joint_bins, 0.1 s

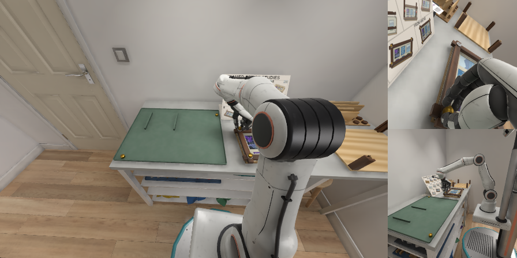R joints -12 17 95 -65 93 85, 611 -25 75, 1 0 -100, 1 -100 0, 11, tips 21 49 177, 34 80 178, 8 84 179, -15 61 80, -31 59 72. Torso joints 340. Base. Camera 22 169 609, 70 10 -71, 15 -99 0

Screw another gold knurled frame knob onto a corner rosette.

131 142 108 123 161 138 0 128 128 128 128 128 128 128 128 128 128 128 128 128 128 128 128 128 128 128
